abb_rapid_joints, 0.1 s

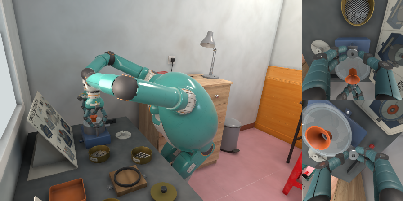R joints 141 57 -102 99 114 -77 109, 510 -92 906, 0 0 -100, 72 -69 0, 15, tips 0 -17 144, 12 15 145, -12 17 146. L joints 134 53 -89 101 -71 83 80, 488 55 909, 0 0 -100, 100 9 0, 28, tips 0 23 145, 12 -22 146, -12 -22 146. Torso joints 355. Base. Camera 500 985 1348, -30 -90 -33, -95 31 2
T_ROB_R: MoveAbsJ [141.1,56.9,-101.6,99.5,113.9,-76.8,109.5], vmax, fine, tool0;
T_ROB_R: g_MoveTo 15.0;
T_ROB_R: Set_thumb [0.0,-16.5,144.1];
T_ROB_R: Set_index [11.5,14.5,145.2];
T_ROB_R: Set_middle [-11.5,16.6,145.9];
T_ROB_L: MoveAbsJ [134.2,53.1,-89.0,100.8,-70.7,83.3,79.6], vmax, fine, tool0;
T_ROB_L: g_MoveTo 27.8;
T_ROB_L: Set_thumb [0.0,22.7,144.6];
T_ROB_L: Set_index [11.5,-22.3,146.2];
T_ROB_L: Set_middle [-11.5,-22.0,146.1];
Set_torso [354.7];
Set_base [0.0,0.0,0.0];

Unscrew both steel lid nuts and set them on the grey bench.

T_ROB_R: MoveAbsJ [138.3,57.7,-97.3,99.7,112.1,-79.4,81.8], vmax, fine, tool0;
T_ROB_R: g_MoveTo 0.6;
T_ROB_R: Set_thumb [0.0,21.2,118.6];
T_ROB_R: Set_index [11.5,-14.8,129.5];
T_ROB_R: Set_middle [-11.5,-16.6,128.7];
T_ROB_L: MoveAbsJ [132.1,52.8,-86.0,100.7,-72.2,85.3,52.2], vmax, fine, tool0;
T_ROB_L: g_MoveTo 30.4;
T_ROB_L: Set_thumb [0.0,24.0,145.1];
T_ROB_L: Set_index [11.5,-22.8,146.2];
T_ROB_L: Set_middle [-11.5,-22.5,146.1];
Set_base [0.1,0.0,0.0];
